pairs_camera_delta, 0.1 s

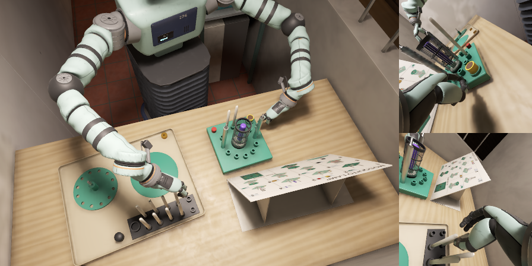R -75 171 830, 1 46 89, 94 30 -17, 23, tips 12 21 105, 20 57 105, 6 58 106. L 275 -45 1110, -2 48 88, 77 -55 32, 0, tips 28 -65 80, 24 -92 102, 5 -34 54. Base. Camera 1000, -1 -46 -89

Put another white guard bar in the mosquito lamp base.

R: position x=+1 y=+0 z=+0 rotation rx=+0.0 ry=+0.0 rz=+0.0 grip=+1 thumb thumb_x=+0 thumb_y=+0 thumb_z=+0 index index_x=+0 index_y=+0 index_z=+0 middle middle_x=+0 middle_y=+0 middle_z=+0 | L: position x=+2 y=+2 z=+7 rotation rx=+1.0 ry=+1.3 rz=-0.5 thumb thumb_x=+0 thumb_y=+0 thumb_z=+0 index index_x=-1 index_y=+14 index_z=+3 middle middle_x=+0 middle_y=-1 middle_z=+0 | base forward=+0 left=+0 turn_left=+0.0
